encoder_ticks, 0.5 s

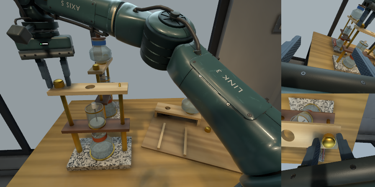R joints 118 0 -95 46 -66 105 -123, 530 -6 305, 1 0 -100, 15 99 0, 36. L joints -1 34 37 142 -99 65 0, 399 275 269, 84 -54 -7, -52 -84 16, 110. Torso joints 256. Base. Head -28 29. Camera 110 -43 462, 78 -41 -48, -47 -88 0
3390,2048,969,2576,1294,3247,649,36,2042,2433,2473,3667,917,2785,2044,110,256,0,0,2048,1729,2372

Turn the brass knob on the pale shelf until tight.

3373,2046,1006,2572,1258,3264,255,36,2042,2433,2473,3667,917,2785,2044,110,256,0,0,2048,1731,2373
